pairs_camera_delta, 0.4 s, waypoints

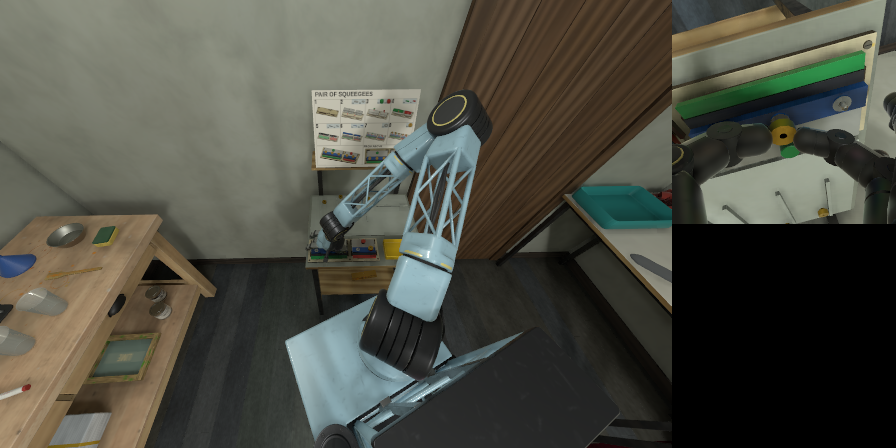R -33 112 1046, -10 38 92, -96 -29 2, 16, tips 0 -22 158, 30 95 176, 0 18 161, -30 95 176. Camera 936, 0 -63 -78

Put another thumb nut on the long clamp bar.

position x=-1 y=+2 z=+2 rotation rx=+0.0 ry=+7.4 rz=+9.1 grip=-15 thumb thumb_x=+0 thumb_y=+5 thumb_z=-3 index index_x=+0 index_y=+0 index_z=+0 middle middle_x=+0 middle_y=-9 middle_z=-5 ring ring_x=+0 ring_y=+0 ring_z=+0
